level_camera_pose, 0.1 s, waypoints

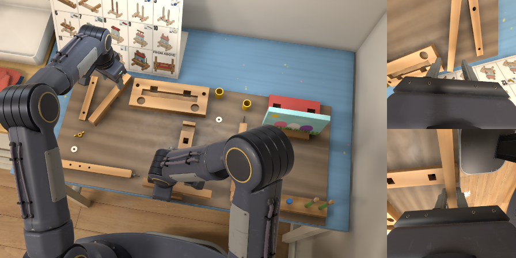R -93 1090 232, -9 100 1, -18 0 -98, 21. L -263 1061 558, 0 100 0, -83 0 56, 50. Base. Camera 1166, -1 94 35, 100 1 0
R477772308491600501482500402021 L434765389500600500417500556050 B500500500

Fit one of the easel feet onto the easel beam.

R476773308491600501482500402000 L435765389
